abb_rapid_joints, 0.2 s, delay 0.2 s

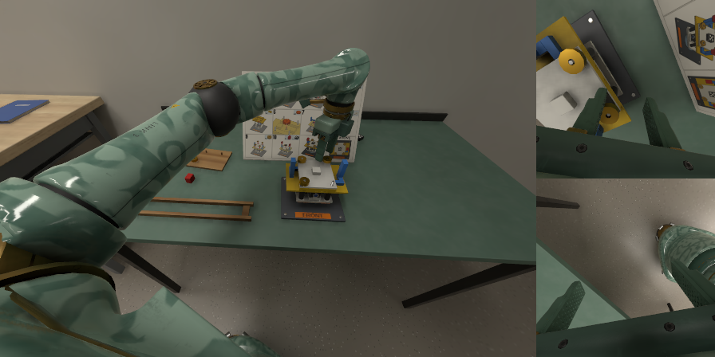R joints 111 78 -74 125 158 -138 15, 386 -350 198, 1 0 -100, -100 5 -1, 110. L joints 105 11 -85 55 129 -118 -22, 636 95 120, -1 0 -100, 96 -28 -1, 47. Torso joints 230. Base. Head 29 46. Camera 184 39 445, 61 33 -72, 48 -88 0
T_ROB_R: MoveAbsJ [110.9,78.0,-74.1,125.5,158.0,-138.0,15.5], vmax, fine, tool0;
T_ROB_R: g_MoveTo 110.0;
T_ROB_L: MoveAbsJ [104.9,11.1,-85.2,55.3,128.5,-117.7,-22.2], vmax, fine, tool0;
T_ROB_L: g_MoveTo 46.8;
Set_torso [230.2];
Set_base [0.0,0.0,0.0];
Set_head [28.6,45.8];

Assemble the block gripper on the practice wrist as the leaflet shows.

T_ROB_R: MoveAbsJ [110.9,78.2,-74.0,125.4,157.9,-137.9,15.2], vmax, fine, tool0;
T_ROB_L: MoveAbsJ [104.9,3.5,-83.9,41.1,126.2,-117.8,-28.9], vmax, fine, tool0;
T_ROB_L: g_MoveTo 46.4;
Set_base [0.1,-0.1,0.0];
Set_head [28.5,45.8];
